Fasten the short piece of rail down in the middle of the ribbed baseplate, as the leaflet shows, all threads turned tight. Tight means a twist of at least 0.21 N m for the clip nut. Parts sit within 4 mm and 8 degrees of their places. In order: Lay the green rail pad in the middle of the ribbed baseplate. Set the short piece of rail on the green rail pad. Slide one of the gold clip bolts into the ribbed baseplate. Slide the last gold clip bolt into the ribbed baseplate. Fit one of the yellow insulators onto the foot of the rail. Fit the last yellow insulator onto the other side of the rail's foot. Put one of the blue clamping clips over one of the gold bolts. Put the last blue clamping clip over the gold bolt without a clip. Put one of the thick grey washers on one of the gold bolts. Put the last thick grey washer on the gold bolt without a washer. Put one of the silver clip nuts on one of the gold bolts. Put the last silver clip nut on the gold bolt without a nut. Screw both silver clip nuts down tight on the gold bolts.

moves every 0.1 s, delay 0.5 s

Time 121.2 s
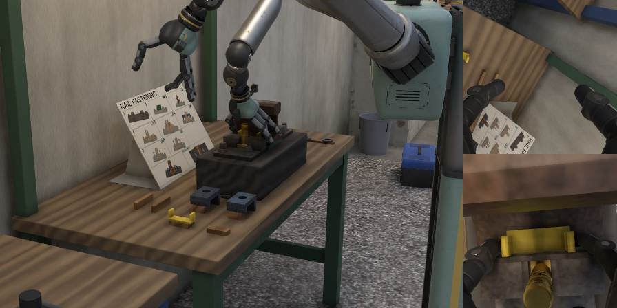C518 R515650781519588544590502456087t500446645i523591639m500551647r477589640e542534783 L454581658443582508418444494071t500546645i523398630m500456647r477398629e541515594

R489494479497515509500t500502500m500499500
R491498482496516509500t500504500m500495500r500501499
R492500483496516509500t500501500m500499500r500501499
R492500483496516508500t500504500m500495500r500500501
R492500484496516508500t500499500i500502498m500501500r500501500e499504502
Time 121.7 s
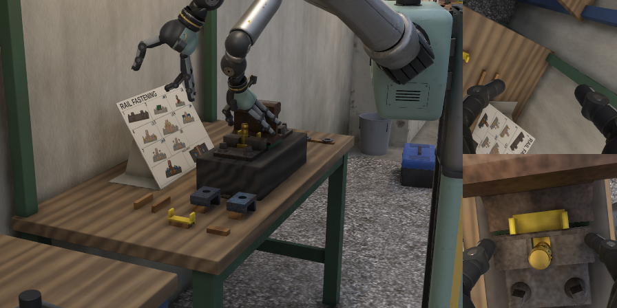C518 R510640772517590540584508447092t500444645i523601631m500554647r477601630e543530780 L454581658443582508418444494071t500546645i523398630m500456647r477398629e541515594

R492501485496516508500e500504503
R492502484495516508500t500499500e499506504
R493502485495516507500
R493501486495516506500m500501500r500501499
R493502486495517506500
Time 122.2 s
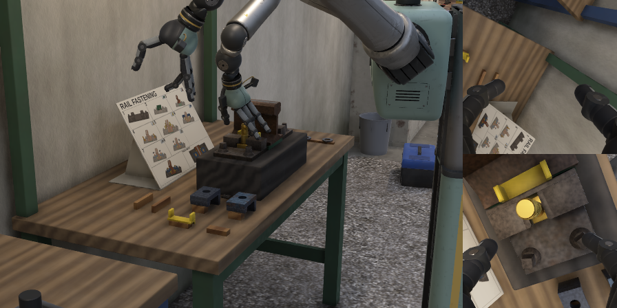C518 R505640763513594530565515426086t500447645i523601631m500550647r477602629e543532782 L454581658443582508418444494071t500546645i523398630m500456647r477398629e541515594

R493502486495517506500
R494502486495516506500
R494501486494516505500
R494501487494517504500
R494502488494517504500
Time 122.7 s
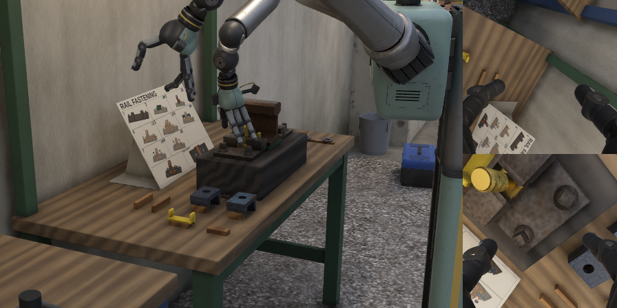C518 R500642754507598517534514407088t500446645i523601631m500552647r477601630e543535785 L454581658443582508418444494071t500546645i523398630m500456647r477398629e541515594

R493502487494517504500
R494502487494517504500
R494501486494517503500
R494501487493516503500e500508504
R494501488493516502500
